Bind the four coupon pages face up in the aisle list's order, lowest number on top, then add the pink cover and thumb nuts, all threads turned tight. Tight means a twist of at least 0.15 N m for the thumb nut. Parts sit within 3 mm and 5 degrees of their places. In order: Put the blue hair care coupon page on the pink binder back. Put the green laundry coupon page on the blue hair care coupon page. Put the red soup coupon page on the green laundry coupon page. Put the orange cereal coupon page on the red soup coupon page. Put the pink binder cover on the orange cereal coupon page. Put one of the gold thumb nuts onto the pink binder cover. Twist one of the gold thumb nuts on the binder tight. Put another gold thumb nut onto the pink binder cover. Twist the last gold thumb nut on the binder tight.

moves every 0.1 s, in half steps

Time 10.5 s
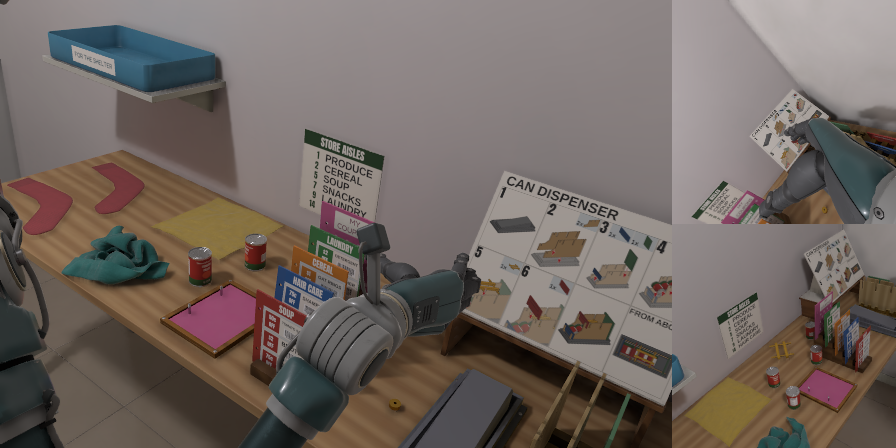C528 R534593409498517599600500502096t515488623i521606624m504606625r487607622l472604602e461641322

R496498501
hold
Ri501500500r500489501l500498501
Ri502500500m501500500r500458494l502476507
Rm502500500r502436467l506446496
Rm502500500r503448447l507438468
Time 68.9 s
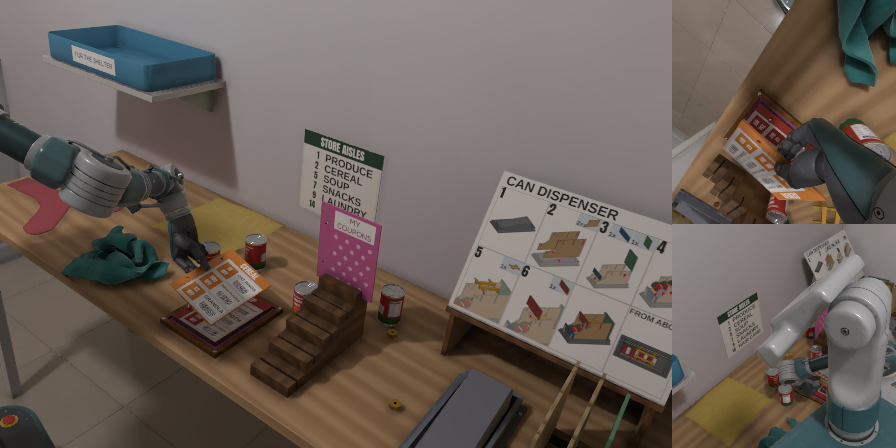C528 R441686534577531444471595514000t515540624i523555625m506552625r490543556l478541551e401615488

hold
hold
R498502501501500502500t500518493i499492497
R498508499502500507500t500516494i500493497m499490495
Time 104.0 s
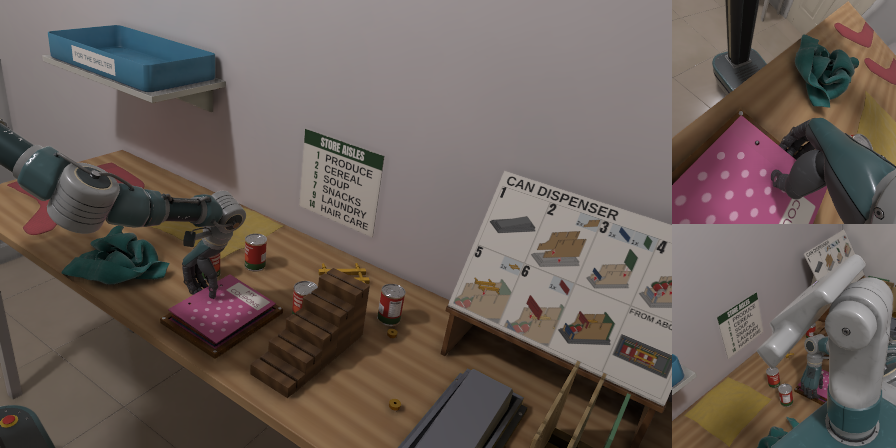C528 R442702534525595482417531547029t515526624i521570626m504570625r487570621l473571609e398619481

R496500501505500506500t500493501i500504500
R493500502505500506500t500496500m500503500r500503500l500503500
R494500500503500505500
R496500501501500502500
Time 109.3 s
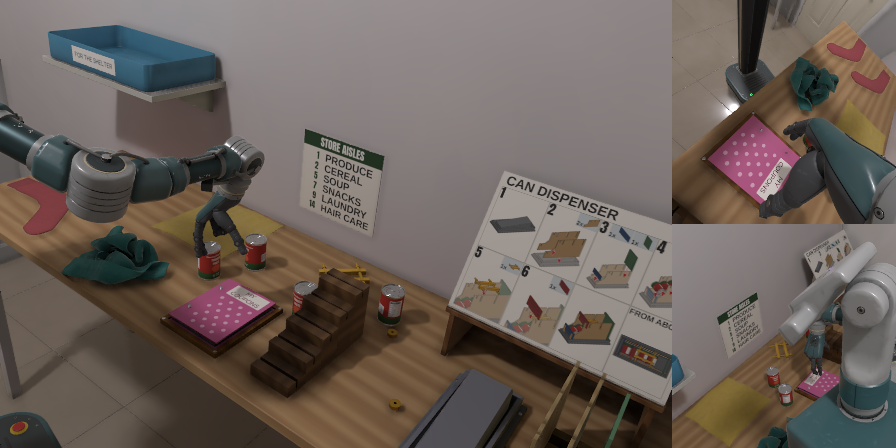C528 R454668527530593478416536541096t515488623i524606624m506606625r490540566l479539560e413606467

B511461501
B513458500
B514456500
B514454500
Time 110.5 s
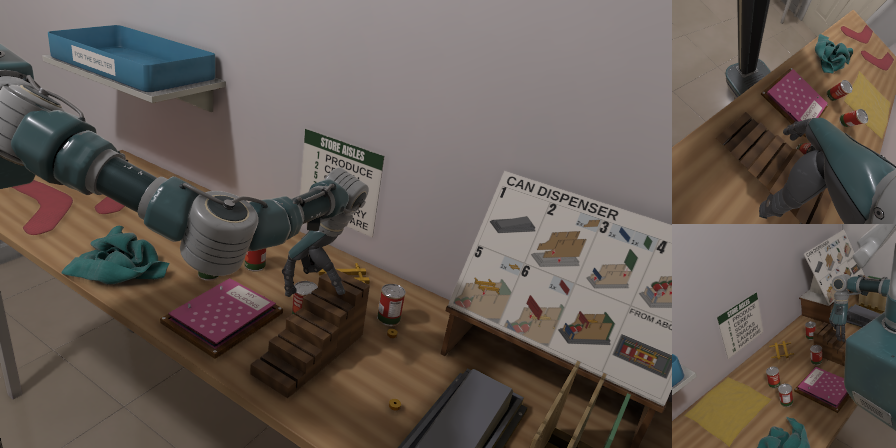C528 R507668496530593478416536540096t515488623i524606624m506606625r490540566l479539560e467606436

B513459501
B511462501
B510466501
B509470500
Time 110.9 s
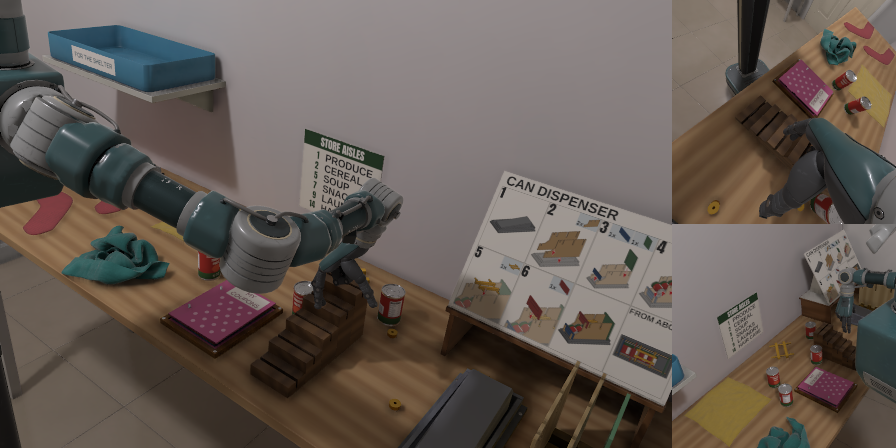C528 R522668488530593478416536540096t515488623i524606624m506606625r490540566l479539560e482606428

B508475500
B507479500
B505484500
B503490500
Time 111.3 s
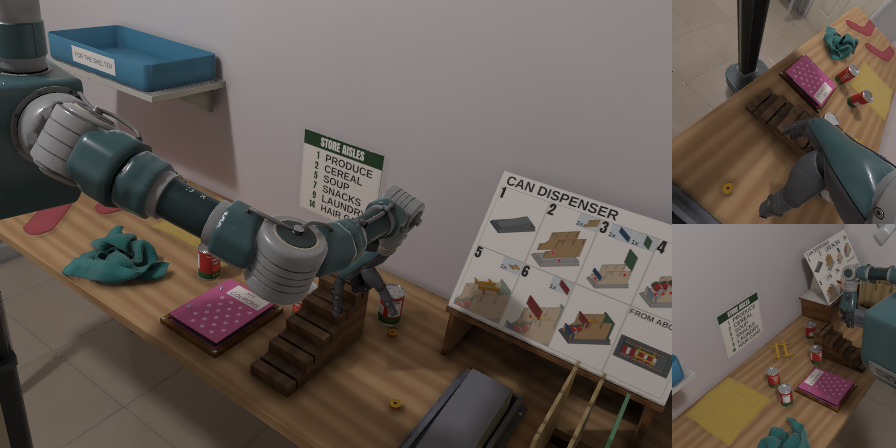C528 R530668483530593478416536540096t515488623i524606624m506606625r490540566l479539560e490606423

B501496500
hold
hold
hold
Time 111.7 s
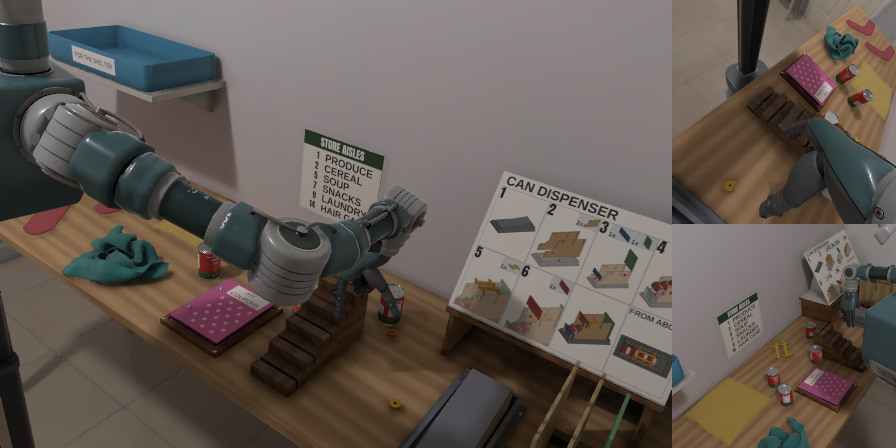C528 R531668483530593478416536540096t515488623i524606624m506606625r490540566l479539560e491606422

hold
hold
hold
R499492498502506501500t500511502i500491501m500495500
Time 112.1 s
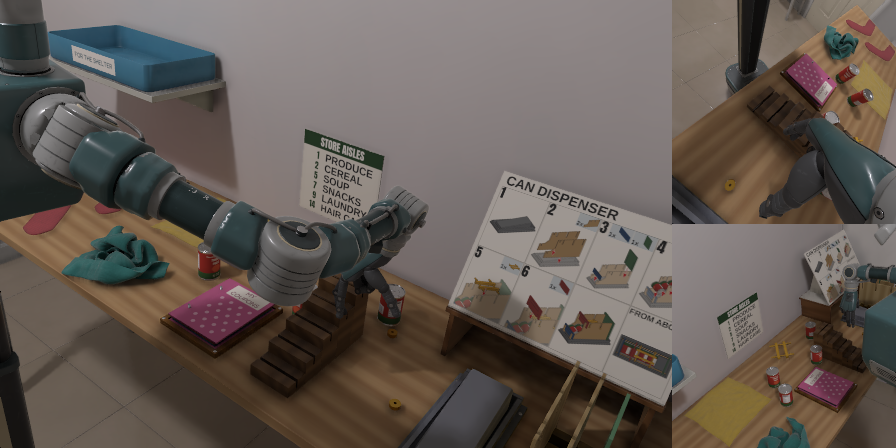C528 R531668483530593478416536540096t515488623i524606624m506606625r490540566l479539560e491606422

R504486493503514503500t500517502i500485501m500489500
R516484482508530509500t500517501i500485501m500488500
R528484471513544512500t500512500i500487500m500488500
R539496459519558514500t500511500i500487500m500488500
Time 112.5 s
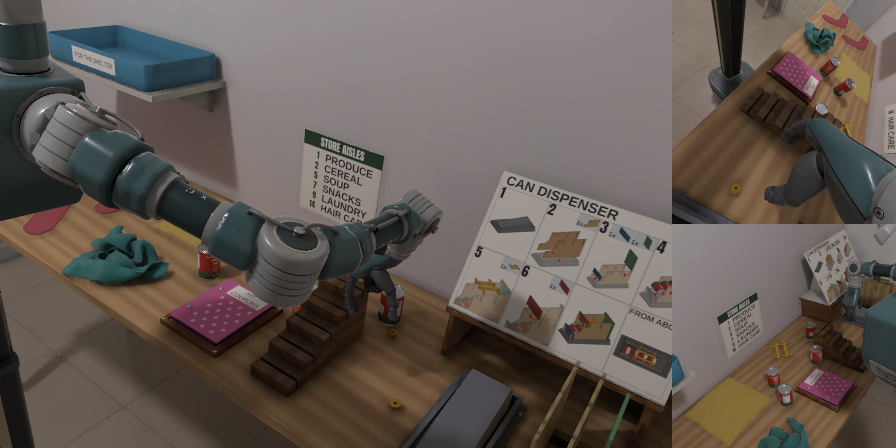C528 R535666479520596479424529558070t515506624i524589625m506593625r490540566l479539560e490605420

R545512453523568513500t500509500i500488500m500488500
R546538449524570511500t500508500i500489500m500488500
R544562450522564509500t500504500i500495500m501488500
R535584458520554504500t500503500i500496500m501495500
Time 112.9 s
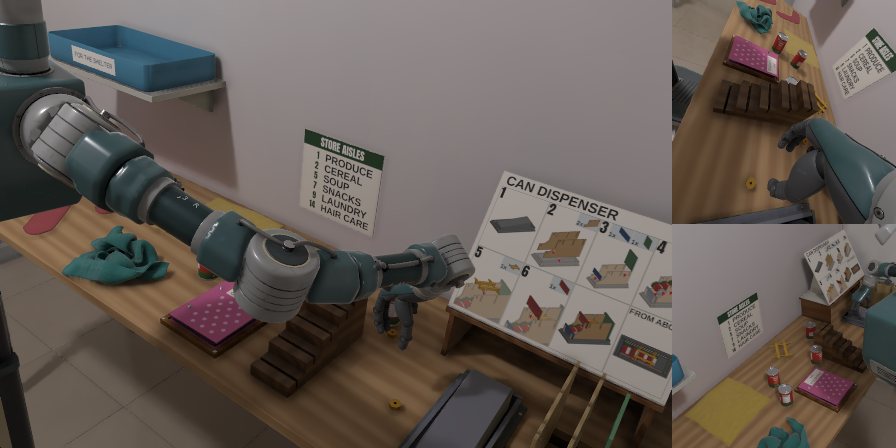C528 R544673469502599490460510591046t515515624i524575625m506578625r490540566l479539560e487607413

R526596468518544501500t500503500m500496500
R518594476513532500500t500503500
R511584484506520500500t500501500i500499500m500498500
R504560493502510499500t501507499i499496499m500495499r500500498l500501498
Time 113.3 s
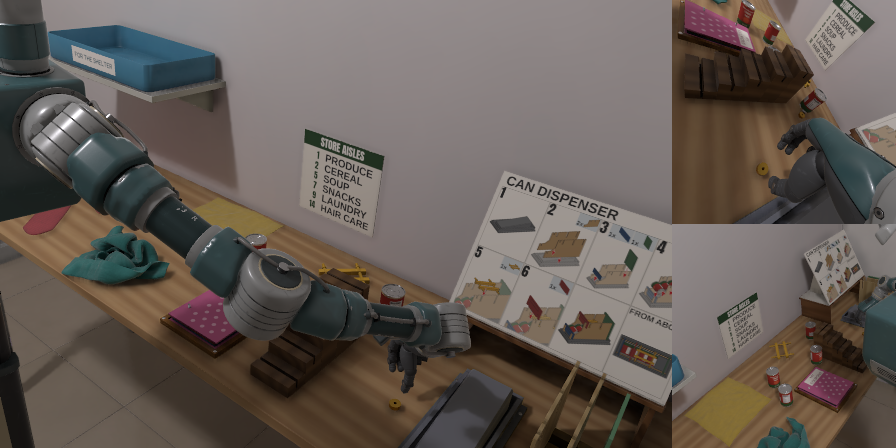C528 R550693464499600500484500599041t515518624i524573625m506574625r490540566l479539560e485616416

R499536498t500502500i500499500m500499500r500500499l500500499
R497514497501500498500i500501500m500501500
Rr500500501l500500501
hold
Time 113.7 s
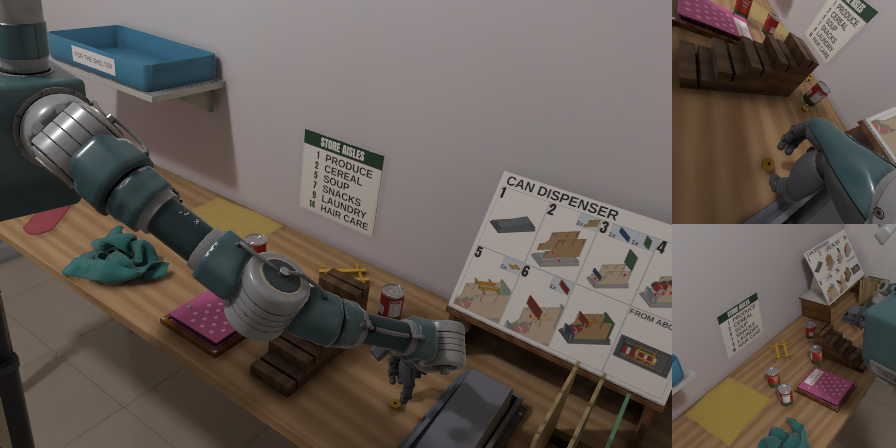C528 R550698463500600501485499599038t515520624i524573625m506574625r490540566l479539559e484619419

R496498501
hold
R494504505
R492512506e504502516
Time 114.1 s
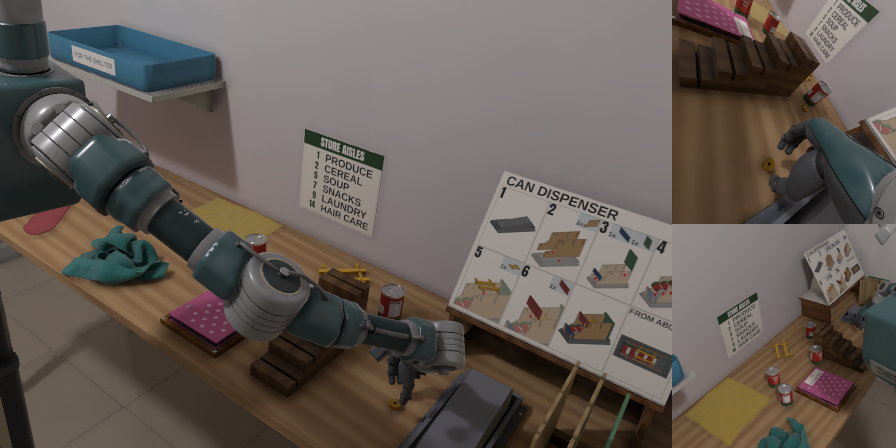C528 R550699464500600501485499599038t515520624i524573625m506574625r490540566l479539560e484619420

R491522508
R492528506
R492526506
R494516500
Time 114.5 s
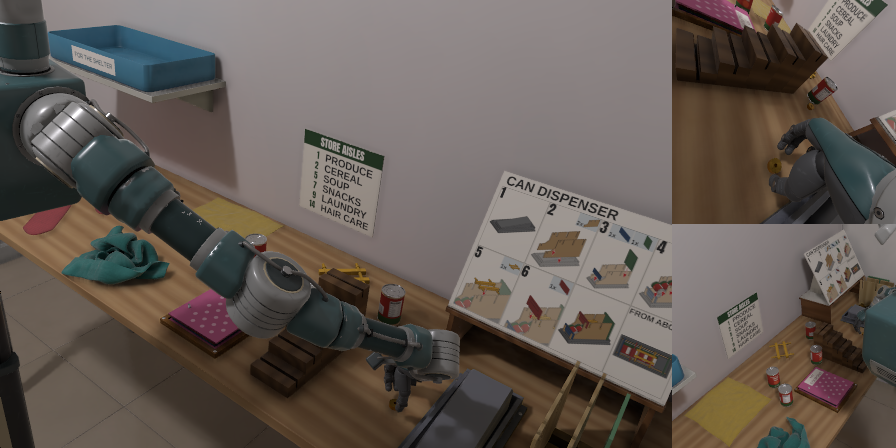C528 R549705465500600501485499599038t515520624i524574625m506574625r490540566l479539560e485622424

hold
R496500499
hold
hold
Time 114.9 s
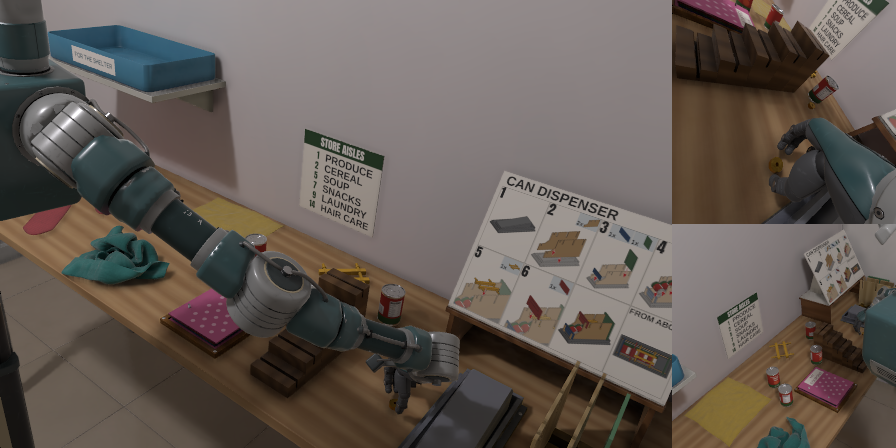C528 R549706465500600501485499599038t515520624i524574625m506574625r490540566l479539560e485622425

hold
hold
R493496502
hold
R494496500
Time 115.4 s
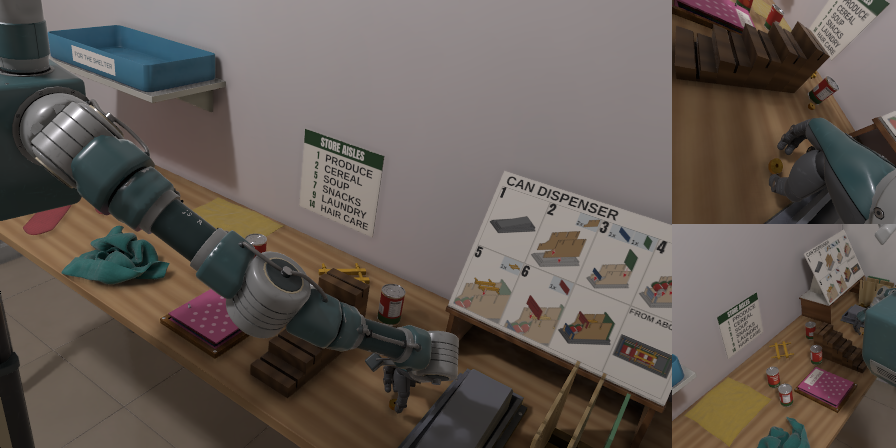C528 R549706465500600501485499599038t515520624i524574625m506574625r490540566l479539560e485622424

hold
hold
R496498501
R496502501
R494506500
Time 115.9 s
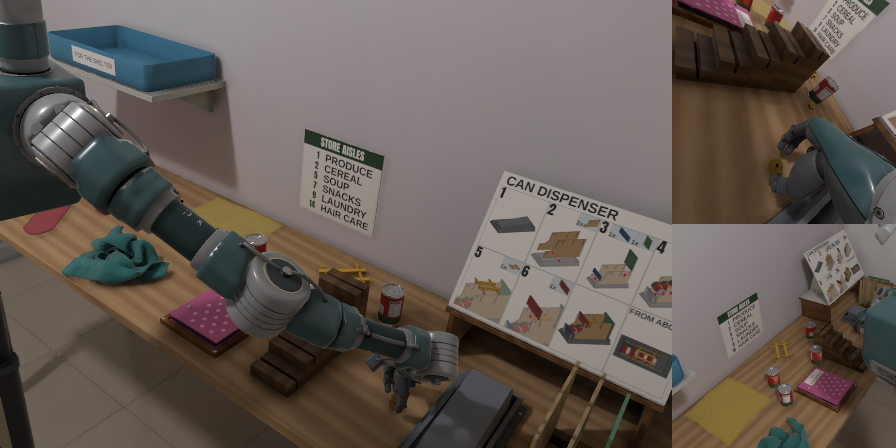C528 R549706465500600501485499599038t515520624i524574625m506574625r490540566l479539560e485622425

R494508498
R496510499
R496508501
R496508501
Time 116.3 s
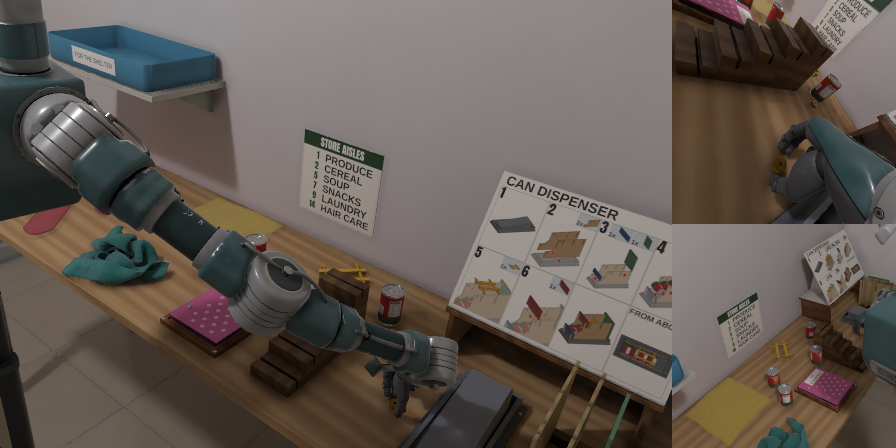C528 R549709465500600501485499599038t515520624i524574625m506574625r490540566l479539560e485624428

R496508499
R496508499
R494496500
hold
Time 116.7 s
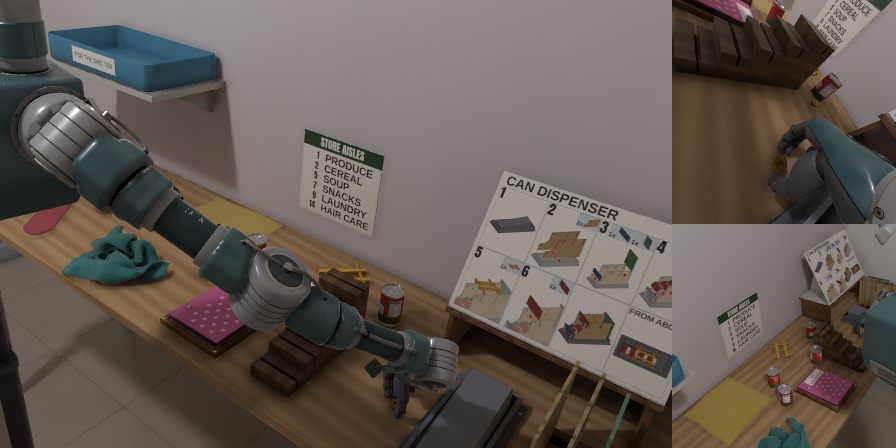C528 R549709465500600500485500599039t516520624i524574625m506574625r490540566l479539560e485624430

hold
hold
hold
hold
Rt500505500i500496500m500495500
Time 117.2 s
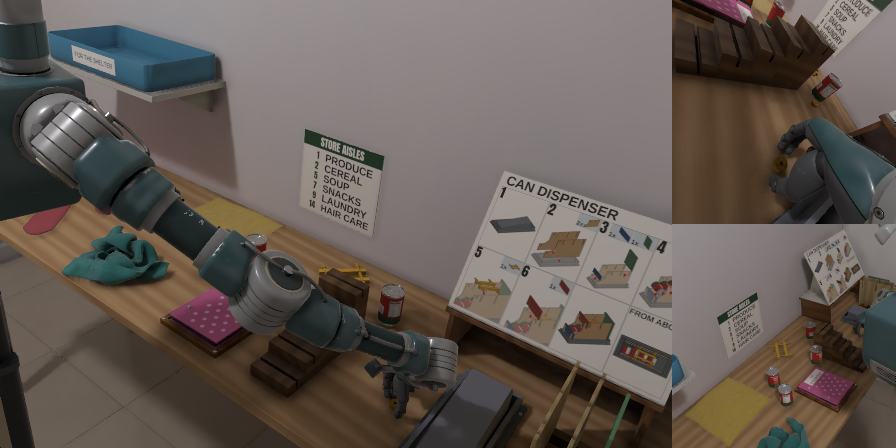C528 R549709465500600501485499599039t515520624i524574625m506574625r490540566l479539560e485624429

hold
Rt500505500i500496500m500495500
Rt500505500i500496500m500495500
Rt500504500i500496500m500495500
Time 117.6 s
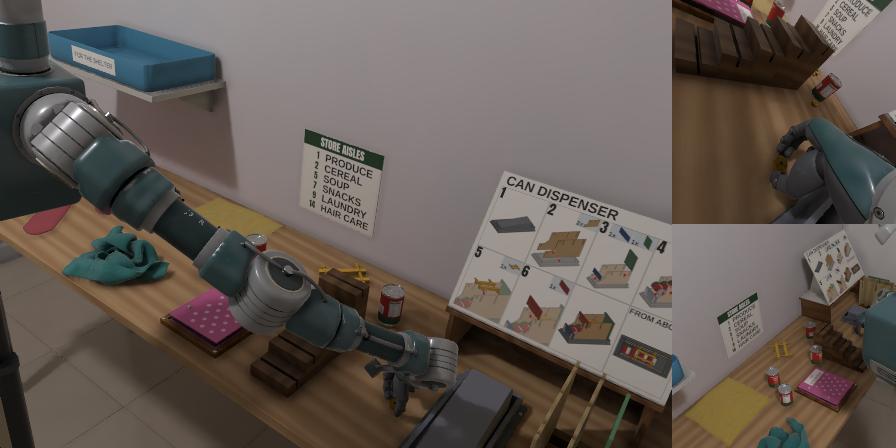C528 R549709465500600501485499599028t515525624i524569625m506568625r490540566l479539560e485624428

Rt500504500i500496500m500495500
Rt500504500i500495500m500495500
Rt500505500i500495500m500495500
Rt500502500i500495500m500495500
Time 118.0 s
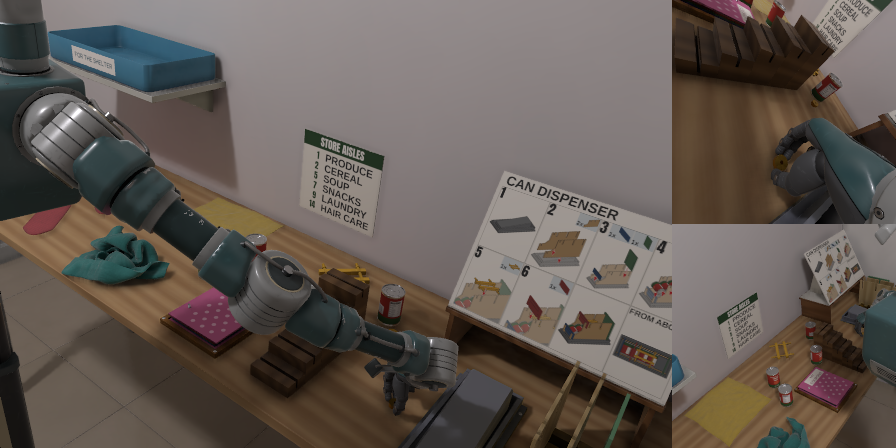C528 R549709465500600501485499599019t515529625i524563625m506563626r490540566l479539560e485624428

Rt500500499i500495500m500500499
Rt500506499i500499500m500498499
R494498500t501515496i499496498m500494497r500500498l500500498
Rt502522493i498493497m499491496r500500497l501500497
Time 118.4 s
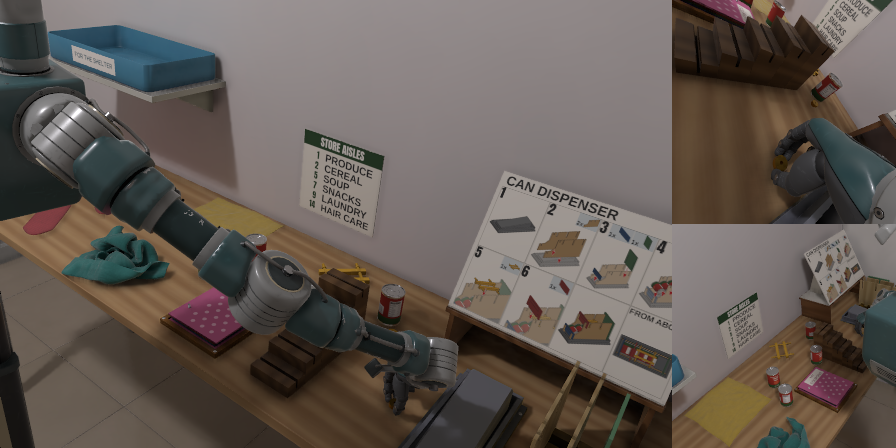C528 R549709465500600501485499599017t515530625i524561626m507562625r490540566l479539559e485624428

Rt502517495i499493498m499492497
Ri499493498r500500497l501501497
Rt501515496r500500497
Rl500500498
